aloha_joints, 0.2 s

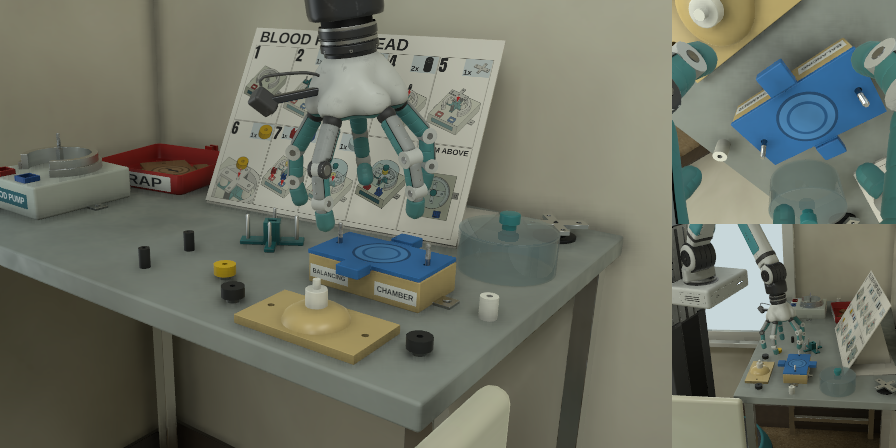R joints 22 24 119 2 28 -40, 520 -182 124, 15 -5 -99, 95 28 13, 122, tips 0 -78 147, 75 -24 147, 38 52 147, -37 51 147, -70 -23 147. Torso joints 737. Base. Camera 2 -778 337, 59 75 -30, 79 -62 2
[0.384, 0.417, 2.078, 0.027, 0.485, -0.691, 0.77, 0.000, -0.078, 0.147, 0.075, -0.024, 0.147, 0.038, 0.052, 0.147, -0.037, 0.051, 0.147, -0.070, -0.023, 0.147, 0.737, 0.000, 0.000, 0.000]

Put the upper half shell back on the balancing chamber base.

[0.428, 0.365, 2.150, 0.014, 0.471, -0.717, 0.65, 0.000, -0.068, 0.147, 0.065, -0.021, 0.147, 0.031, 0.043, 0.147, -0.030, 0.042, 0.147, -0.059, -0.020, 0.147, 0.737, 0.000, 0.000, 0.000]
